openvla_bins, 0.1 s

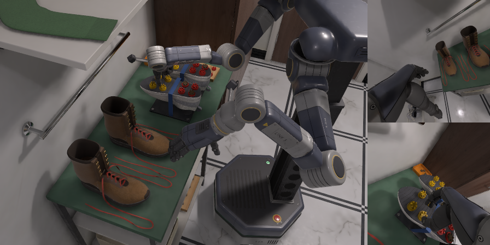R -100 -183 1403, -1 65 76, 13 -75 65, 30, tips 14 24 124, 24 70 125, 7 70 125, -10 41 65, -22 40 58. L 32 78 902, -1 65 76, 100 3 -1, 96, tips 15 12 123, 21 -106 124, 4 -106 125, -13 -107 122, -28 -104 102. Base. Camera 1144, 1 -65 -76

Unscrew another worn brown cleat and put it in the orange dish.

146 132 125 128 115 113 81 128 128 128 128 128 128 128 128 128 128 128 128 129 128 129 128 128 128 128 128 128 255 128 128 128 128 128 128 128 128 128 128 128 128 128 128 128 128 128 128
